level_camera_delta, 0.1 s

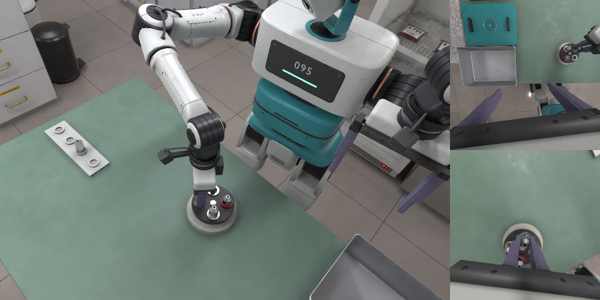R 10 745 435, 0 100 0, -10 0 100, 22. L 321 491 332, 0 100 0, -81 0 59, 128. Base. Camera 824, 8 78 62, 100 -10 0

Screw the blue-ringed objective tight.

R498500501500555500478 L500500500 B500500500
